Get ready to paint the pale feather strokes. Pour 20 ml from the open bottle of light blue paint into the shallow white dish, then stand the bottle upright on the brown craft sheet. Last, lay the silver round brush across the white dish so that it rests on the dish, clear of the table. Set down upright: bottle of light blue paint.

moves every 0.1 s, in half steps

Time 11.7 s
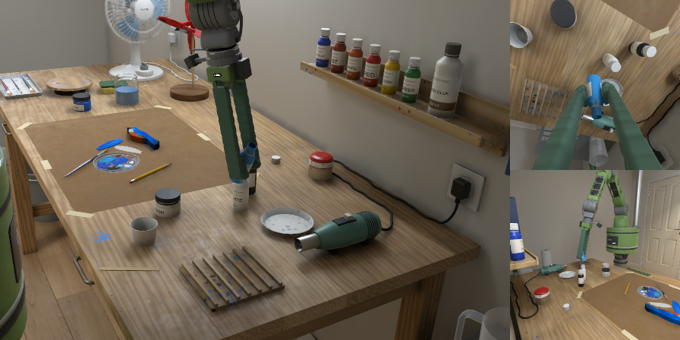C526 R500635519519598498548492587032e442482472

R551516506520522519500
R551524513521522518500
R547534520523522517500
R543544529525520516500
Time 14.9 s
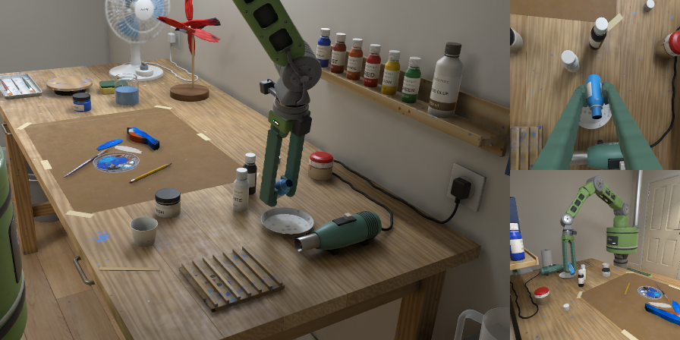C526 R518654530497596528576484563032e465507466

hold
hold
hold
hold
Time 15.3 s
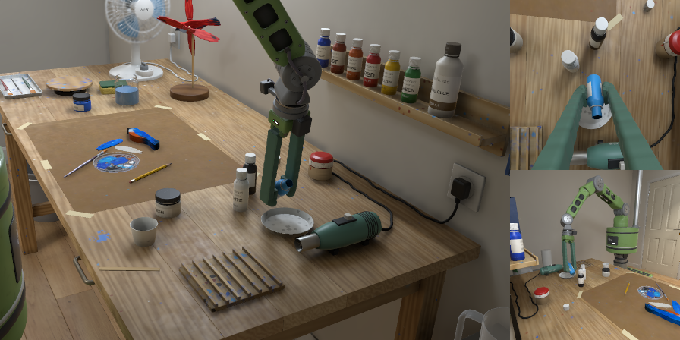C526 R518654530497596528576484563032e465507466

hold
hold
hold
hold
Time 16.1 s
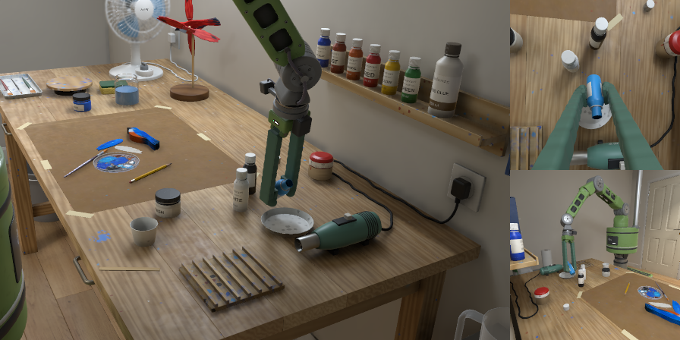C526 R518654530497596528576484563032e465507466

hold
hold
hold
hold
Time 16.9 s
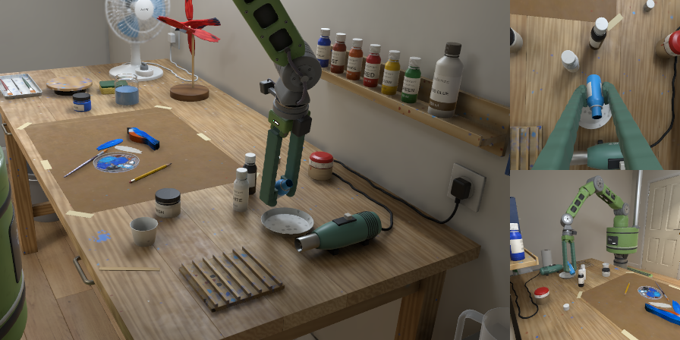C526 R518654530497596528576484563032e465507466

hold
hold
hold
hold
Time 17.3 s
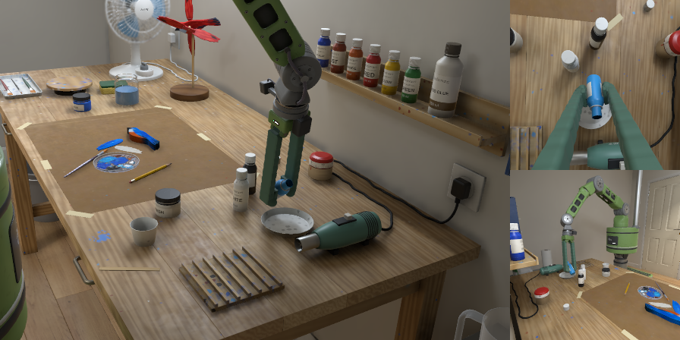C526 R518654530497596528576484563032e465507466

hold
hold
hold
hold
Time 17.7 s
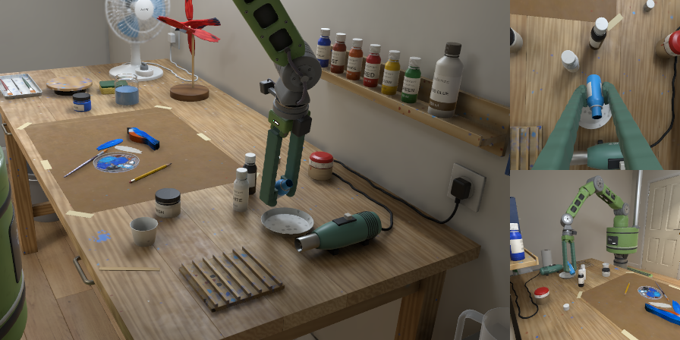C526 R518654530497596528576484563032e465507466

hold
hold
hold
hold
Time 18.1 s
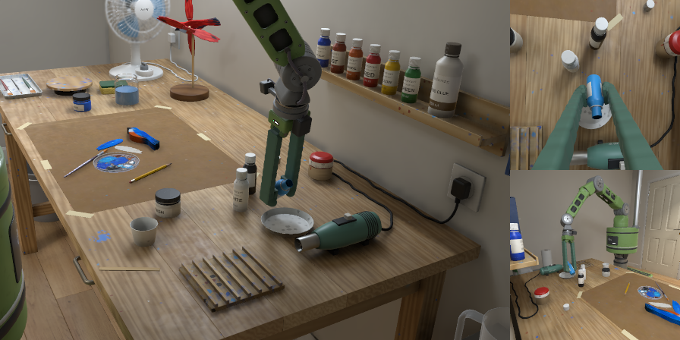C526 R518654530497596528576484563032e465507466

hold
hold
hold
hold
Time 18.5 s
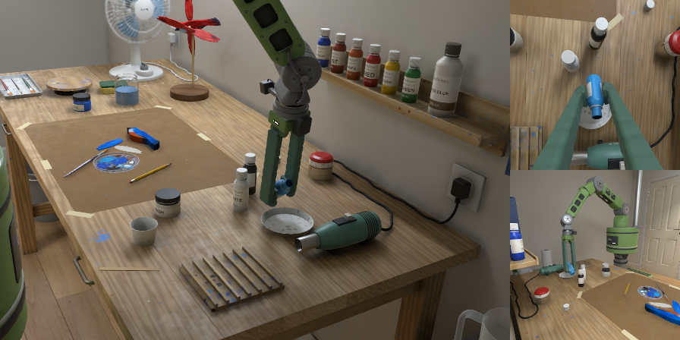C526 R518654530497596528576484563032e465507466

hold
hold
R501500502501500502500
R499502503505500504500
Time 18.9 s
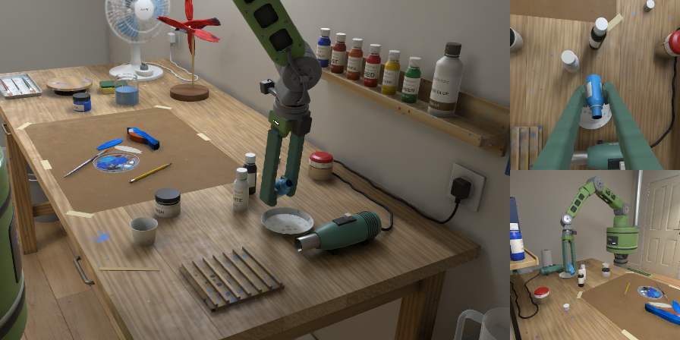C526 R518654530496596529576484563032e465507466

R497506504511500508500
R496510505520500512500
R496510505528500517500
R496504505531500519500
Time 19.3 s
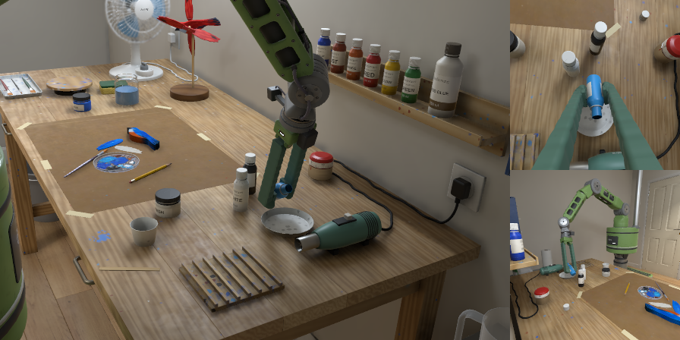C526 R517656531488590541577483561032e470512461

R497500506531500519500
R497496506533500518500
R497496504534502520500
R499496503532502521500
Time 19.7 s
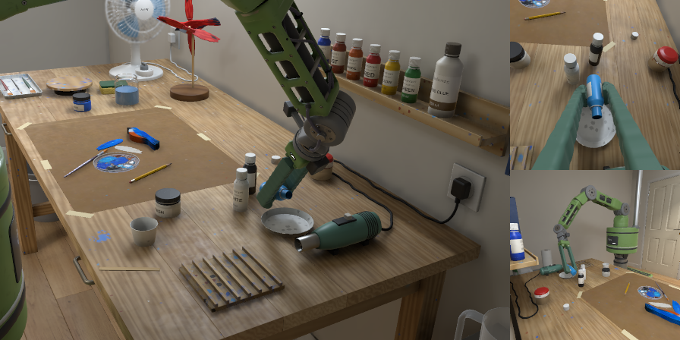C526 R516656532476575561581480556032e478522453

R499496503531500519500
R498496501531500519500
R499498498530500518500
R502498499523500512500
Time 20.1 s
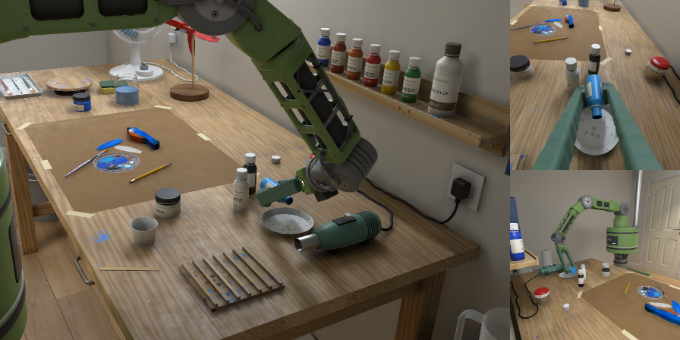C526 R516655532466555576583480551032e484538446

R500498500514500508500
R499500498507502505500
hold
R500500500502500499500
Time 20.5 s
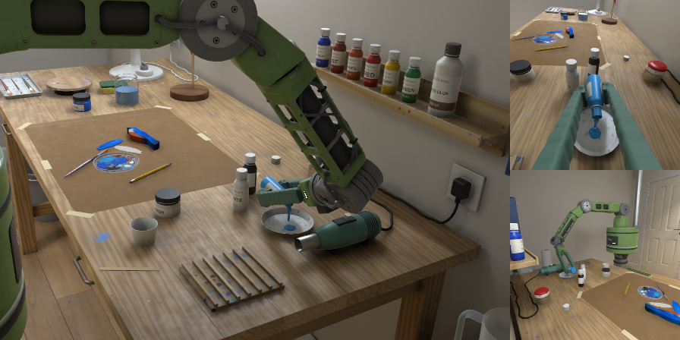C526 R516655532465548580585480549032e485543444

hold
hold
hold
hold
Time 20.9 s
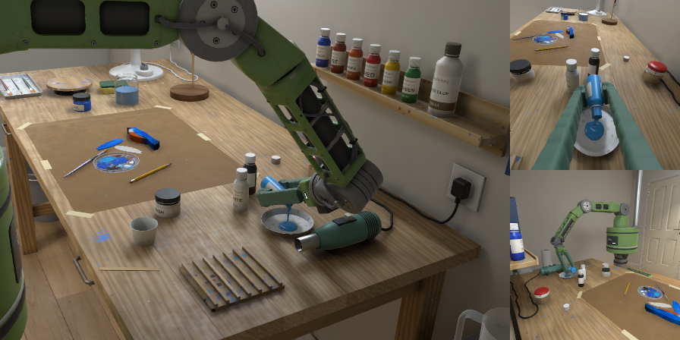C526 R516655532465548580584479550032e485543444

hold
hold
hold
hold
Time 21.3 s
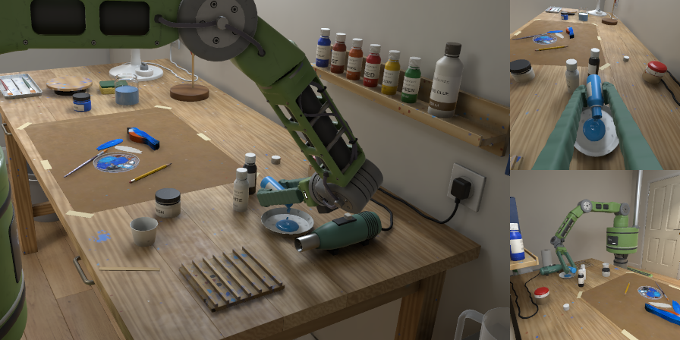C526 R516655532465548580584479550032e484543444

hold
hold
hold
hold
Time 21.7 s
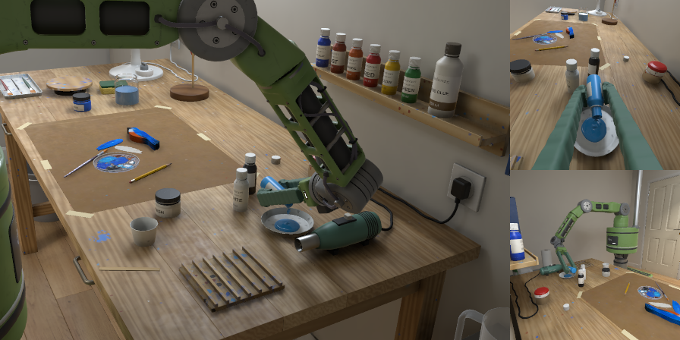C526 R516655532465548580584479550032e484543444

hold
hold
hold
hold
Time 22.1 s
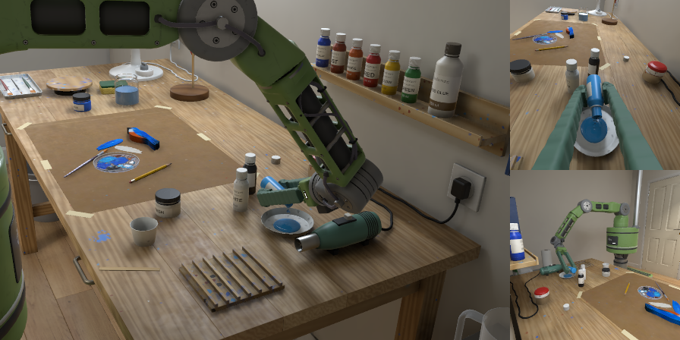C526 R516655532465548580584479550032e484543444

hold
hold
hold
hold
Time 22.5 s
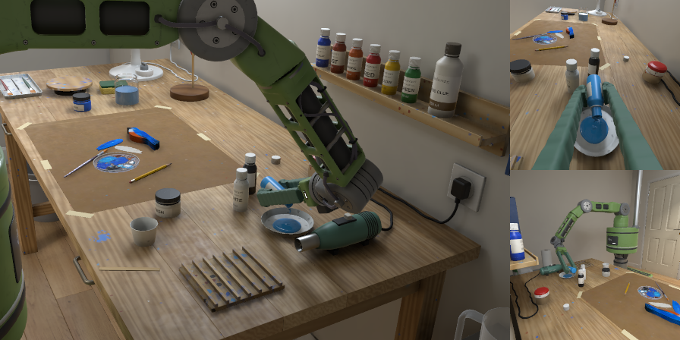C526 R516655532465548580584479550032e484543444

hold
hold
hold
hold
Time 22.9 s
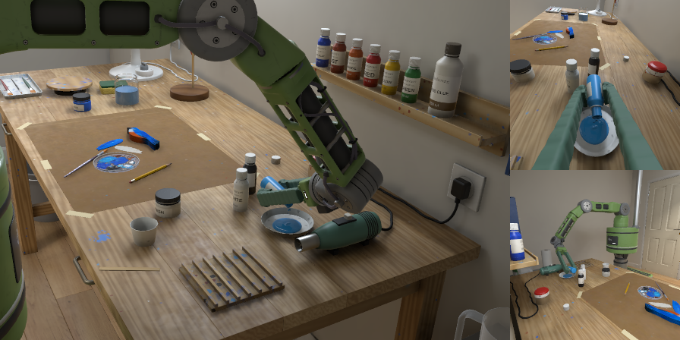C526 R516655532465548580584479550032e484543444

hold
R500500500497500499500
R499502503494500497500
R499502503487500493500
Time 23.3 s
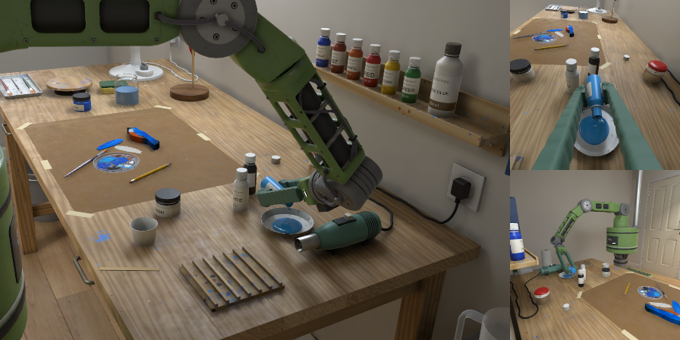C526 R516655532465550579584479550032e484542444

R498502501480500488500
R500502500475500484500
R499502498470500482500
R501504497467500482500
